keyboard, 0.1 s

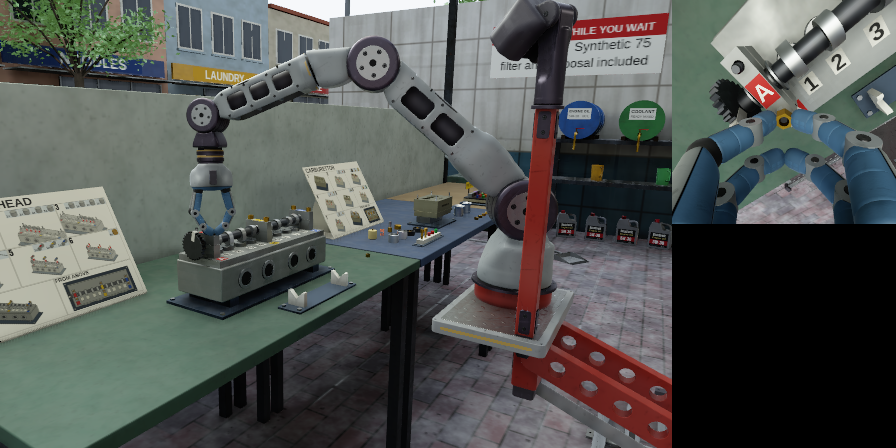R -275 244 1111, 3 100 -7, 95 0 32, 10, tips 18 -13 147, 18 13 147, -18 7 144, -18 -7 144. Base. Camera 441, 0 20 98, 100 -2 0

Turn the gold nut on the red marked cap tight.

> d3 r1 w3 q12 z2 thumb -1 -1 0
